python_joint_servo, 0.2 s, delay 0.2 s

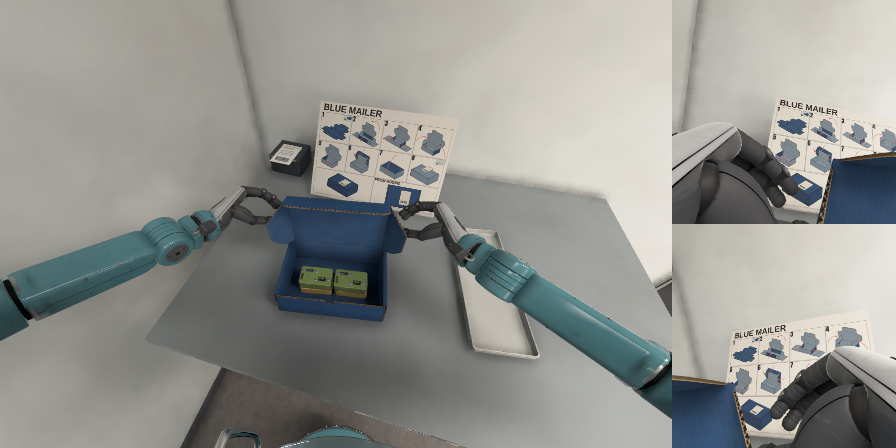R joints 22 46 -42 107 -2 -20 108, 529 -151 195, 40 76 -51, 92 -30 26, 24, tips 15 28 124, 21 67 125, 4 67 125. L joints 50 50 -72 90 51 1 69, 565 145 195, 21 -83 -52, -96 -8 -26, 24, tips 14 -28 124, 21 -67 125, 4 -67 126. Torso joints 390. Base. Head 0 48. Camera 121 0 645, 67 0 -75, 0 -100 0
right.servo_j([0.384, 0.802, -0.739, 1.865, -0.038, -0.340, 1.879])
right.gripper.move(0.024)
right.move_thumb(0.015, 0.028, 0.124)
right.move_index(0.021, 0.067, 0.125)
right.move_middle(0.004, 0.067, 0.125)
left.servo_j([0.873, 0.871, -1.251, 1.566, 0.888, 0.026, 1.205])
left.gripper.move(0.024)
left.move_thumb(0.014, -0.028, 0.124)
left.move_index(0.021, -0.067, 0.125)
left.move_middle(0.004, -0.067, 0.126)
torso.move(0.390)
base.move(0.000, 0.000, 0.000)
head.move(0.002, 0.841)

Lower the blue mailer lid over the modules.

right.servo_j([0.367, 0.770, -0.740, 1.897, -0.075, -0.385, 1.882])
right.move_thumb(0.015, 0.027, 0.124)
right.move_index(0.021, 0.067, 0.126)
left.servo_j([0.746, 0.838, -1.093, 1.622, 0.844, -0.056, 1.161])
left.gripper.move(0.025)
left.move_thumb(0.015, -0.027, 0.125)
left.move_index(0.021, -0.067, 0.126)
